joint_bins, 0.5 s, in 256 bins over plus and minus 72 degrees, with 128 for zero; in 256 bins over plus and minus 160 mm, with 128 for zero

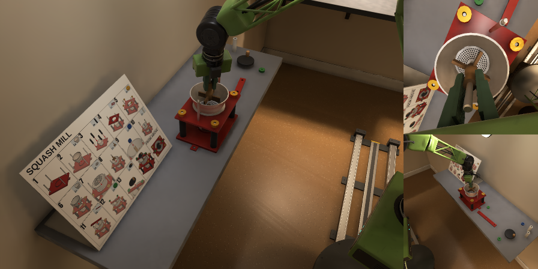R joints -15 26 105 -10 44 54, 788 166 181, 13 -9 -99, -54 -84 0, 16. Torso joints 549. Base. Camera 247 839 855, 45 -53 -72, -76 -66 1

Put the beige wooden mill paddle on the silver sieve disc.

128 131 131 127 122 129 0 128 128 128 128
